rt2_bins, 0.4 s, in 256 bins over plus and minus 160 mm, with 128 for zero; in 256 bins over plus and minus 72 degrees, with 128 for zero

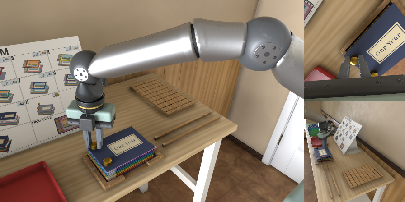R 533 474 70, 0 0 -100, -68 -73 0, 19. Camera 51 685 536, 65 -54 -53, -61 -79 6

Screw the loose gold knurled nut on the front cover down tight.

0 128 128 128 128 128 48 228
